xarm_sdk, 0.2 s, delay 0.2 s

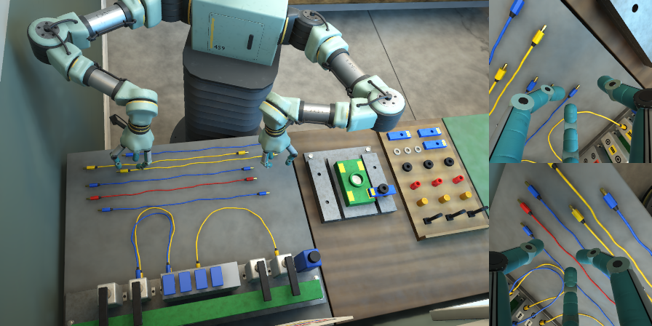R 490 -231 105, 30 -13 -94, -52 80 -28, 38, tips 0 -47 147, 15 9 147, -15 9 146. L 399 196 123, 15 19 -97, 2 98 19, 38, tips 0 47 147, 15 -9 147, -15 -8 147. Base. Camera 926 43 1134, -44 6 -90, -15 98 13
right.set_servo_cartesian([489.8, -230.9, 104.6, -163.3, 10.0, -143.9])
right.set_gripper_position(228)
right.move_thumb(0.0, -46.9, 146.8)
right.move_index(14.6, 8.6, 146.8)
right.move_middle(-15.0, 8.8, 146.5)
left.set_servo_cartesian([399.5, 195.8, 123.2, 168.9, 8.2, 177.4])
left.set_gripper_position(229)
left.move_thumb(0.0, 47.3, 146.8)
left.move_index(14.7, -8.6, 146.8)
left.move_middle(-14.7, -8.4, 146.7)
base.move(0.0, 0.0, 0.0)

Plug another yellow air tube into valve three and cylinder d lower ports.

right.set_servo_cartesian([479.7, -251.7, 81.8, -174.3, 3.0, -156.8])
right.set_gripper_position(229)
right.move_thumb(0.0, -47.2, 146.2)
right.move_middle(-14.6, 8.5, 147.0)
left.set_servo_cartesian([353.5, 183.3, 102.1, 176.8, 1.7, 194.3])
left.set_gripper_position(227)
left.move_index(15.0, -8.7, 147.0)
left.move_middle(-14.7, -8.3, 146.8)
